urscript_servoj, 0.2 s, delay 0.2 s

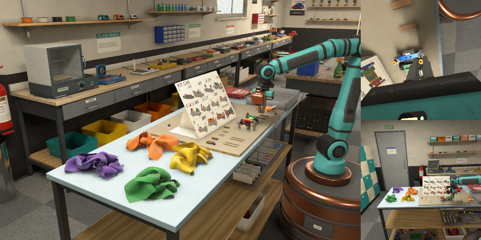R joints 1 -12 119 0 72 -52, 521 -7 84, 0 0 -100, -78 63 -1, 11. Base. Camera 1181 1577 618, -12 -93 -33, -99 13 0
servoj([0.0141, -0.2089, 2.0855, -0.0021, 1.2582, -0.9021])
rq_move(229)
set_base([0.000, 0.000, 0.0000])

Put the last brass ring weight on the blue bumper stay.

servoj([0.0148, -0.2033, 2.1054, -0.0020, 1.2329, -0.9025])
rq_move(255)
